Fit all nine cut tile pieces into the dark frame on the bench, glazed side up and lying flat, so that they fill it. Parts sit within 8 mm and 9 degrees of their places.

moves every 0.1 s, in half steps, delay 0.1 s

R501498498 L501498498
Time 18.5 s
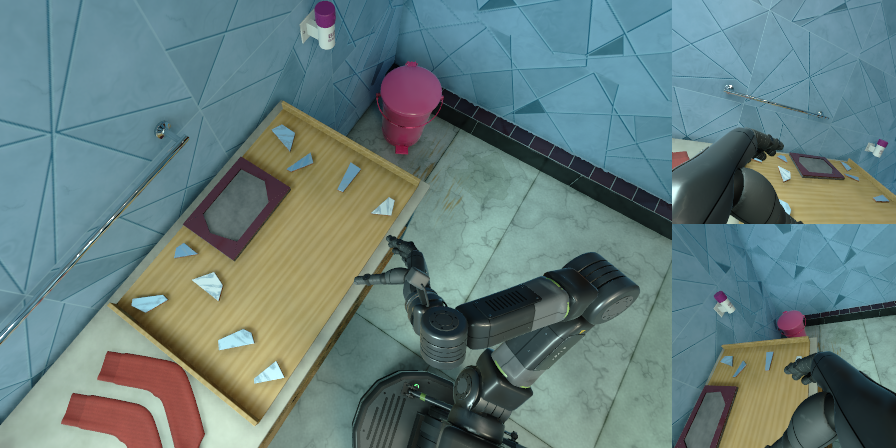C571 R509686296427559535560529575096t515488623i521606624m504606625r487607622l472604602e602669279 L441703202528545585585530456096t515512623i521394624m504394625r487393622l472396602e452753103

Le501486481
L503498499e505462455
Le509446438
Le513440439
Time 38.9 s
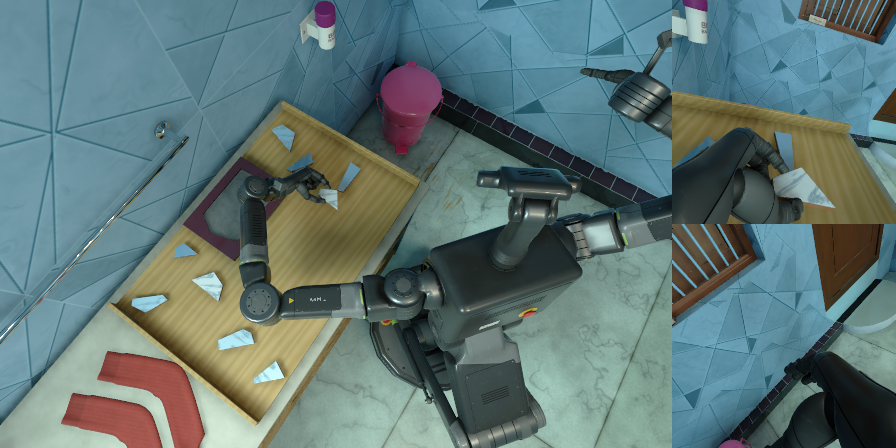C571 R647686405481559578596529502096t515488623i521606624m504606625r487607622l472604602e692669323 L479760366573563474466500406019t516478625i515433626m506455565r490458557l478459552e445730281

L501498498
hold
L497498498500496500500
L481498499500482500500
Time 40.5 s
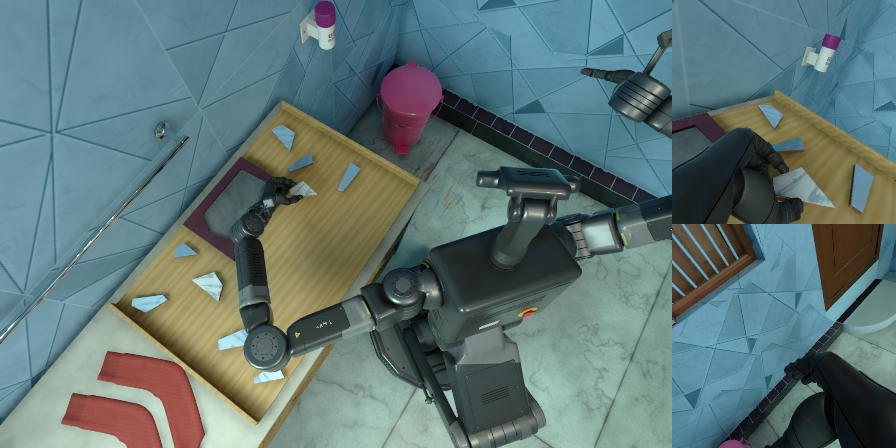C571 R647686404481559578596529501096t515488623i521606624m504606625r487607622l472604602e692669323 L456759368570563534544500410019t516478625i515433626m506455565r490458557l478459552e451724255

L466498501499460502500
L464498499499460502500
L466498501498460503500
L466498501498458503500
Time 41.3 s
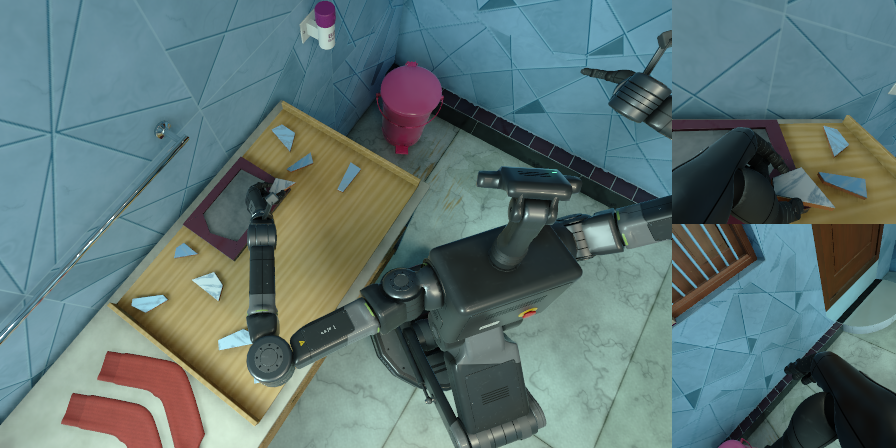C571 R647686404481559578596529502096t515488623i521606624m504606625r487607622l472604602e692669323 L440760370540566564585500448019t516478625i515433626m506455565r490458557l478459552e454717249

L463498504499458502500
L464498502496458502500
L466498503496458502500
L465498505497460501500i501507498r500500501
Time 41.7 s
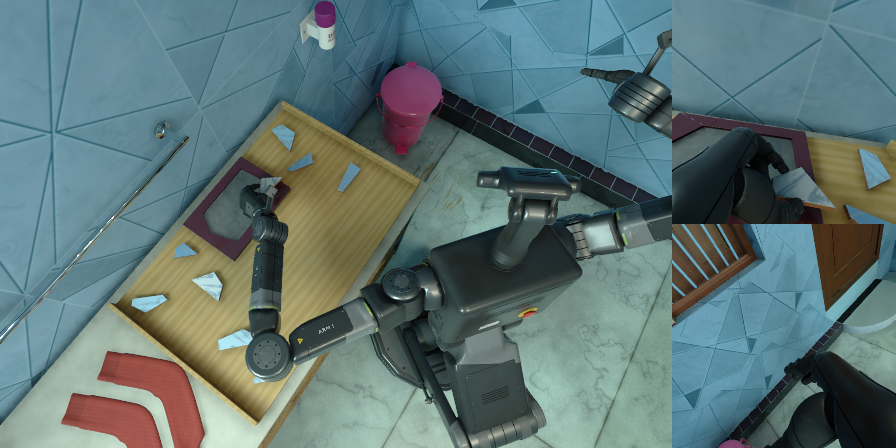C571 R647686404481559578596529502096t515488623i521606624m504606625r487607622l472604602e692669323 L432760370520568571597500474019t516478625i515433626m506455565r490458557l478459552e453720251

L467498506497460501500
L467500506497460501500
L468500504494460501500t501492498i501508498
L465502505494460501500t501493499i501507499r500500499
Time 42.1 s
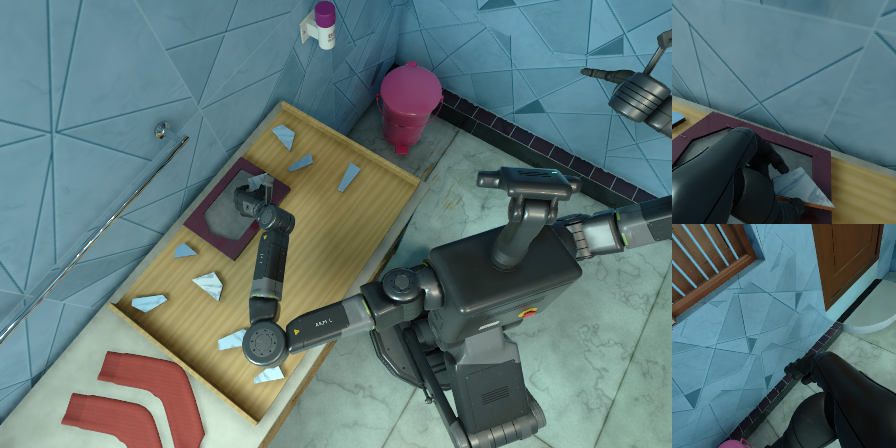C571 R647686404481559578596529502096t515488623i521606624m504606625r487607622l472604602e692669323 L423760371496569572600500506019t516478625i515433625m506455565r490458558l478459552e449724260

L467502506496460499500
L467502506496460499500
L467502506496460499500
L467504506496460499500t500491498i501509497
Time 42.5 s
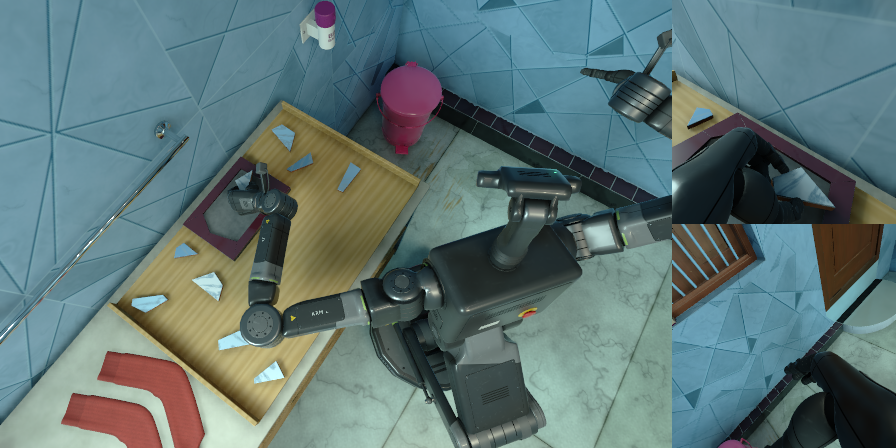C571 R647686405481559578596529502096t515488623i521606624m504606625r487607622l472604602e692669323 L415761372477572566594500533019t516478625i515433626m506455565r490458557l478459552e446728271

L467504506497460498500t500490498i501510497m500500499r500499499
L471504507497464498500t501488498i502511497m500500498l500499499
L475506505496470499500t501487497i502512497
L483508503496478499500t501485497i502514496
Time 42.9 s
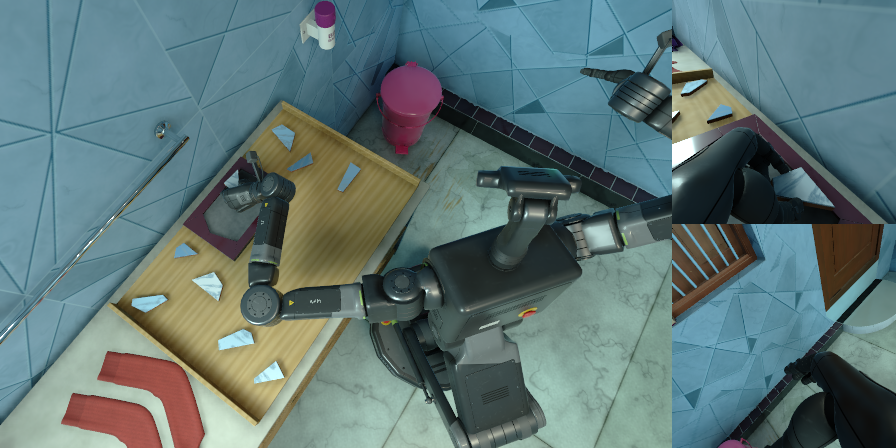C571 R646686405481559578596529502096t515488623i521606624m504606625r487607622l472604602e692669323 L408763373463574556583500556019t516478624i515434625m506455563r490457557l478458551e445733282

L489508502498484499500
Lr500500499
L498500499
hold
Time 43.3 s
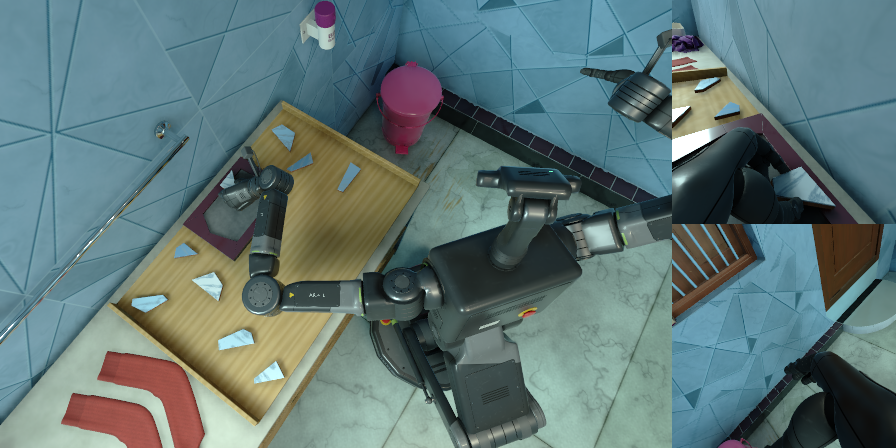C571 R646686405481559578596529502096t515488623i521606624m504606625r487607622l472604602e692669323 L406764374459574553579500561018t516478624i515434625m506455563r490457556l478458551e445734286

hold
hold
L502496497
L501494491499502502500
L501494488
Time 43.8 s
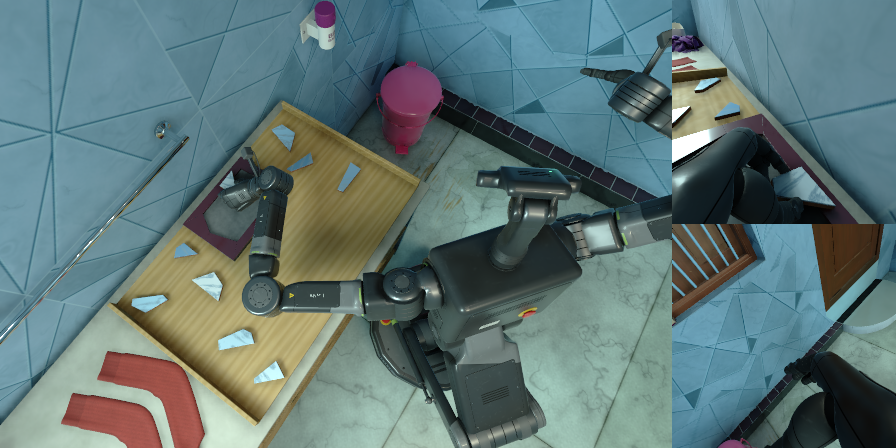C571 R646686405481559578596529501096t515488623i521606624m504606625r487607622l472604602e692669323 L406764373459574553579500561018t516478624i515434625m506455563r490457556l478458551e445734286

L499494487499504502500
L501494488499504502500t501486497i502513496
L501492488t500491498i501509498
L501492488499502502500t500494499i501506499
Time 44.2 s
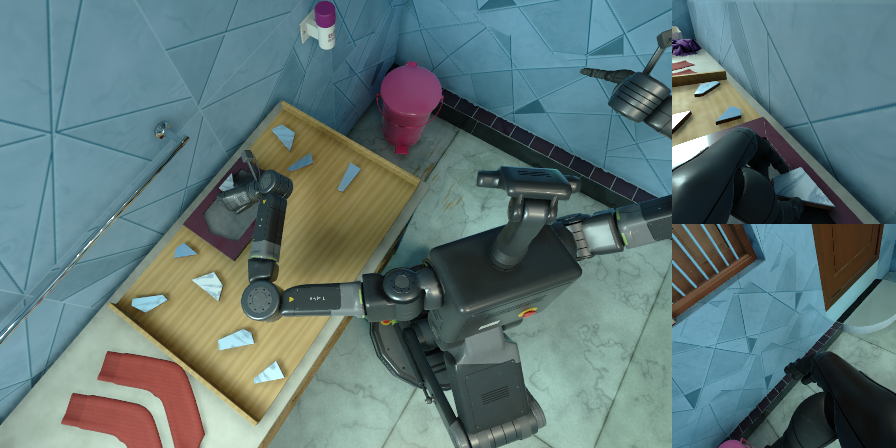C571 R646686405481559578596529502096t515488623i521606624m504606625r487607622l472604602e692669323 L406763370460574553580501559019t516478624i515434625m506455563r490457556l478458551e445733282

L501494488499502502500m500500501r500500501l501500501
L500494486499504502500l501501501
L500494486m500500502r500500502
L501494488499502502500
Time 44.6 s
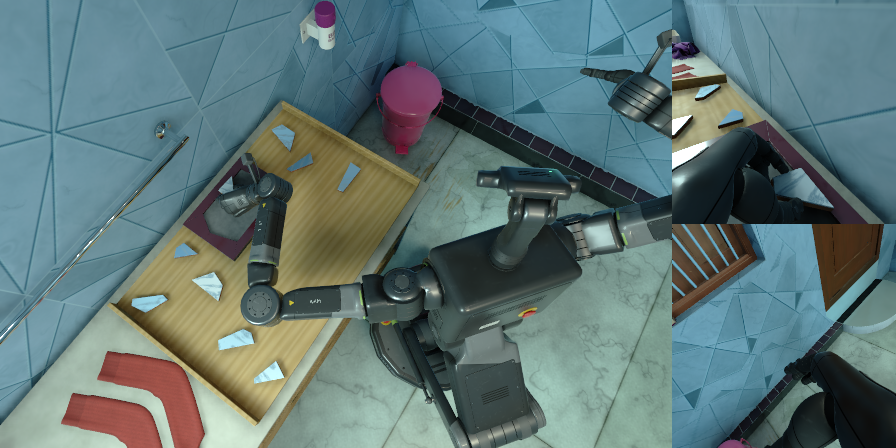C571 R646686405481559578596529502096t515488623i521606624m504606625r487607622l472604602e692669323 L406763368460575553582503558019t516478624i515433625m507455564r490457557l478459552e446732279

L501498491499502502500
L501502496
L501506498
L503510499
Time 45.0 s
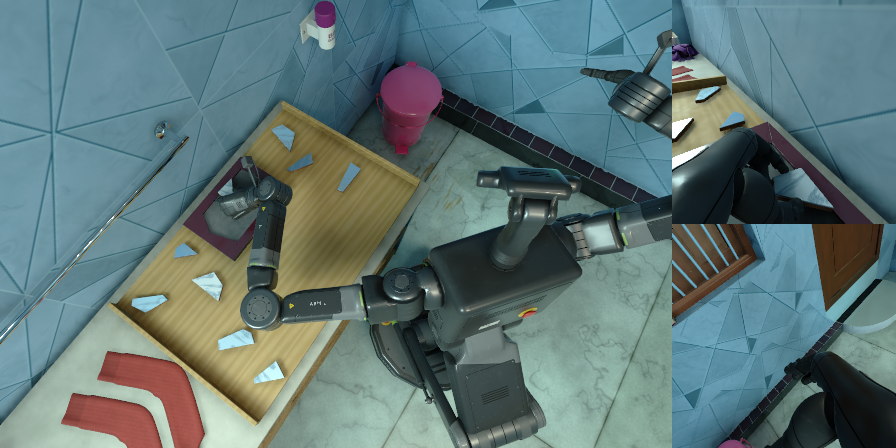C571 R647686405481559578596529502096t515488623i521606624m504606625r487607622l472604602e692669323 L405763367460575553582503557019t516478624i515433625m507455565r490457558l478459552e446731277

L501510498
L501510498
L501508498
L503508499
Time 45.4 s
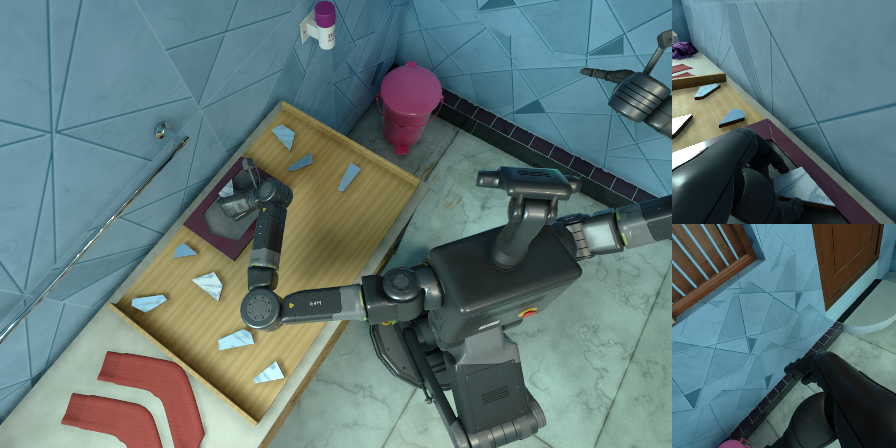C571 R646686405481559578596529502096t515488623i521606624m504606625r487607622l472604602e692669323 L405766367460575553582503557019t516478624i515433625m507455565r490457558l478459552e446732277

L503508499
L503506499
hold
hold
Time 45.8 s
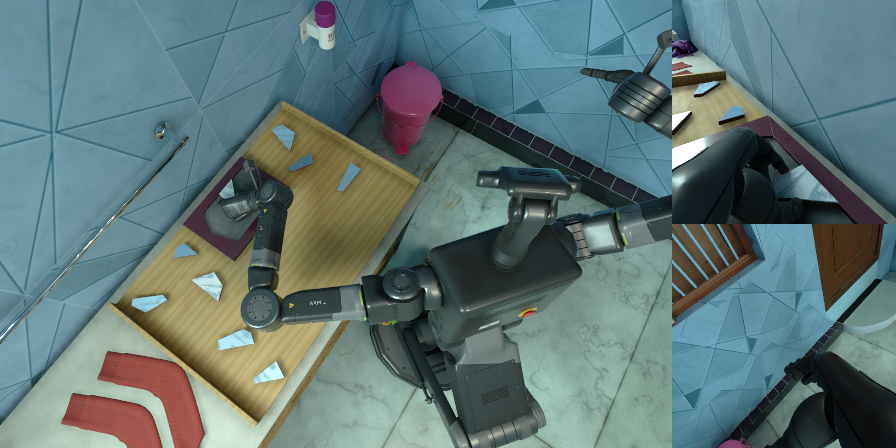C571 R647686405481559578596529502096t515488623i521606624m504606625r487607622l472604602e692669323 L406768366460575553582503557019t516478624i515433625m507455565r490457558l478459552e446732277

Lt501495499i501506499
L501498498498500499500t500498500i500502500
Lt500501500i500499500
L503496499502500501500i500499500
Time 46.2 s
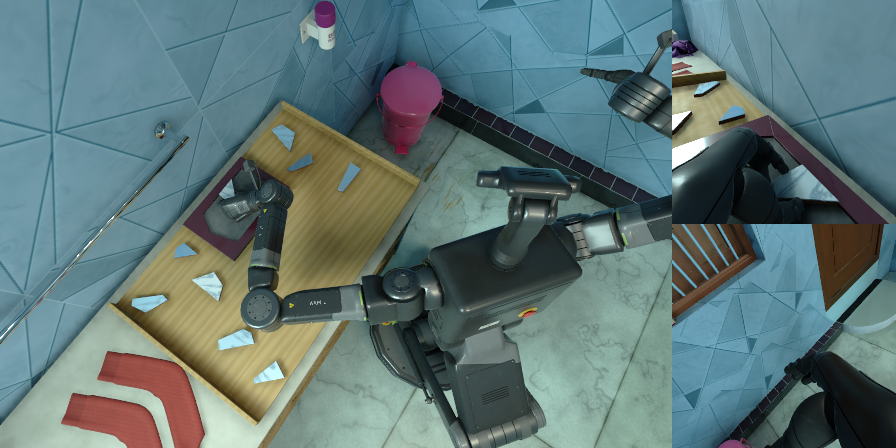C571 R647686405481559578596529502096t515488623i521606624m504606625r487607622l472604602e692669323 L406768366460575553582503557020t517479625i515432626m507455565r490457558l478459552e446732277

L502490501t499502500i500498500
L501482498t500503500i500498500
L494470488502494501500t500505500i500495500
L484466474505486503500t500509500i500489500m500501504r500500502l500501502
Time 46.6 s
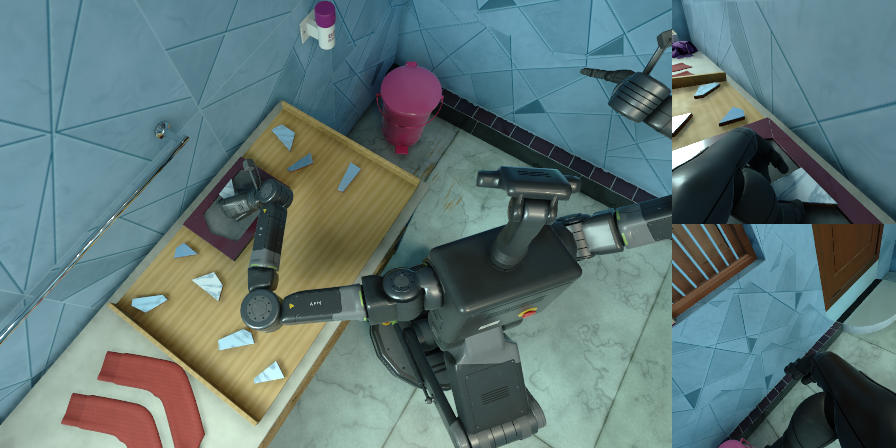C571 R647686405481559578596529502096t515488623i521606624m504606625r487607622l472604602e692669323 L405765366459574553581503558025t516482625i515429626m507455565r490457558l478459552e446731277

L469470454508476506500t499509500i500488500m500500506r500502506l500502505
L457480436508468506500t499505500m500500506
L449490426507464505500m500501505r499500503l500500503
L448496425505462503500r500500502l500500503
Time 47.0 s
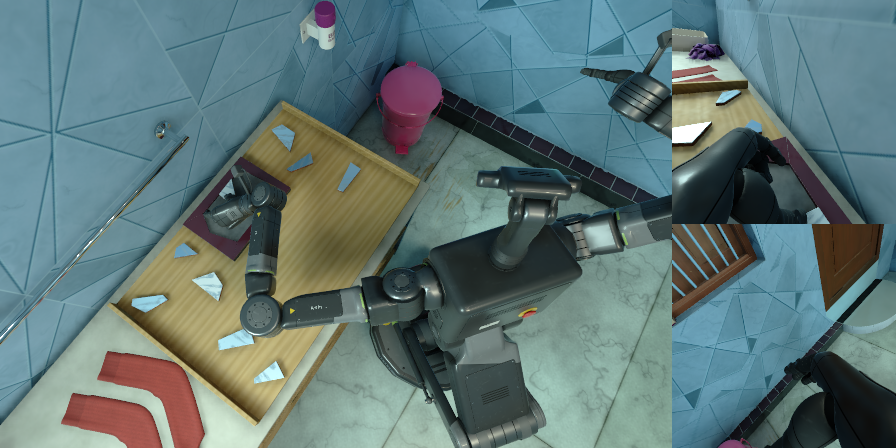C571 R647686405481559578596529502096t515488623i521606624m504606625r487607622l472604602e692669323 L398760356448570549570502571038t515489625i515418626m507456571r490459563l478461557e446730274

L446500426502460501500m500501502r500500502l501500502
L447500429499460497500m500500501r500501502
L449502430497462491500l501500501
L451506434496464488500l500500501
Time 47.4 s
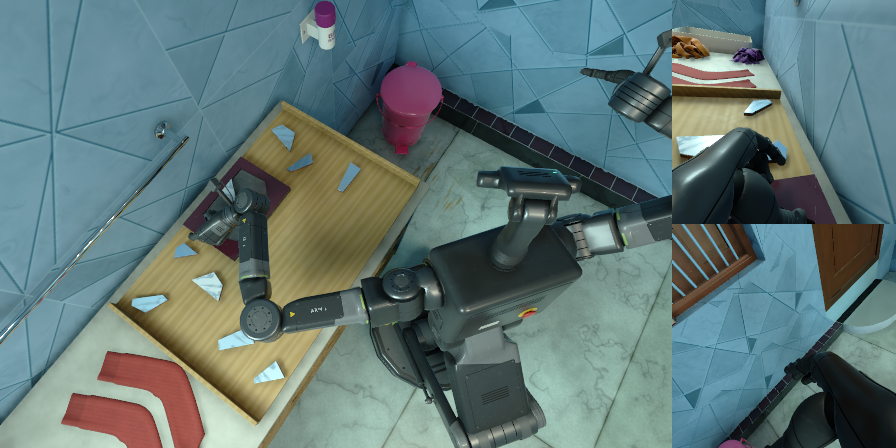C571 R646686405481559578596529502096t515488623i521606624m504606625r487607622l472604602e692669323 L386761340437570534548501587037t515489625i515417626m507457574r490459565l479461559e446729271

L453508441495466487500r500500501
L461512451495472487500
L473514465498480489500
L483514476498486492500e498498510
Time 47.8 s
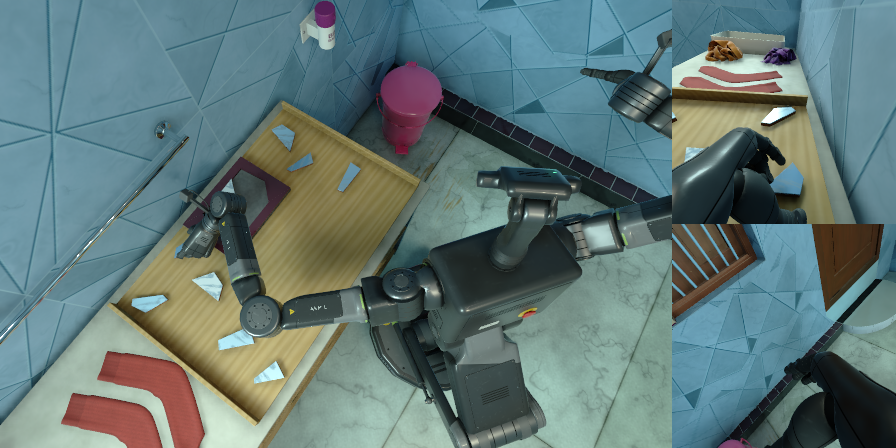C571 R646686405481559578596529502096t515488623i521606624m504606625r487607622l472604602e692669323 L376764327439578517527500596037t515489625i515417626m507457574r490460566l479461560e446730274

L492508487
hold
L503498499
hold
hold
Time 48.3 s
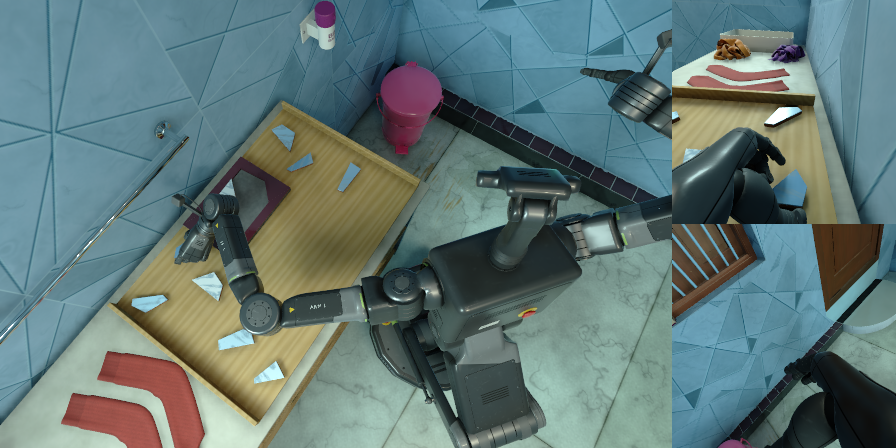C571 R646686405481559578596529502096t515488623i521606624m504606625r487607622l472604602e692669323 L375766326440579515524500597037t515489625i515417626m507457574r490459566l479461560e446730275

hold
hold
L502496501
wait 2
L503512499t500495500i500504500
L503526499
L503528499500498500500i500504500
L503518499t500496500i500505500
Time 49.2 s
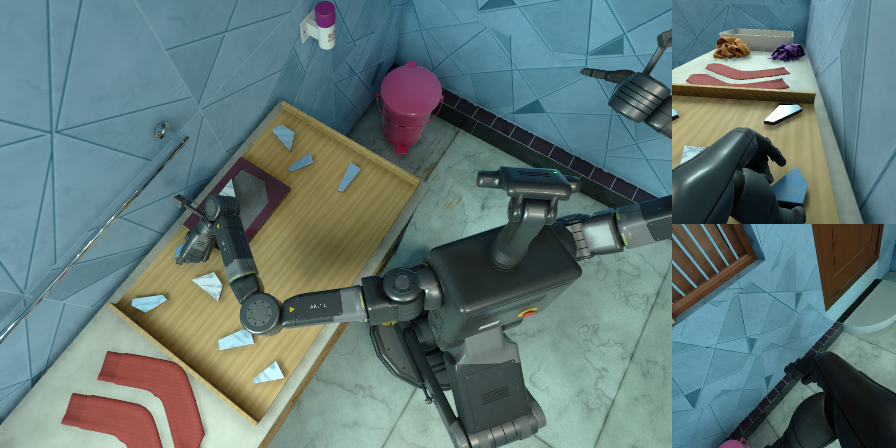C571 R646686405481559578596529502096t515488623i521606624m504606625r487607622l472604602e692669323 L375769326440579515524500597033t515486625i515420626m507457574r490459566l479461560e446730275

L502508501t500496500i500506500
Li500506500
Lt500496500i500507500
Lt500496500i500507500
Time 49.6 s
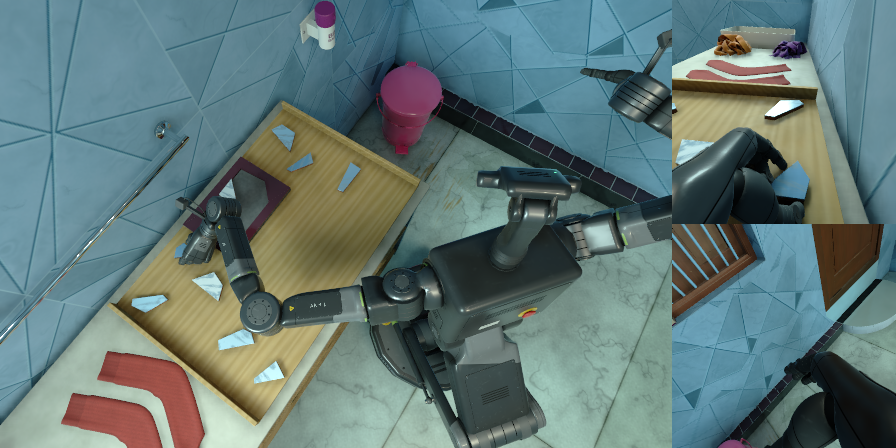C571 R647686404481559578596529502096t515488623i521606624m504606625r487607622l472604602e692669323 L375771326440579514523500597026t515482625i515425626m507457574r490459566l479461560e446731275

L502500501t500495500i500507500
Lt499495500i500508499
Lt499497499i500506498
Lt500492498i501511497m500500499r500500498l500500498
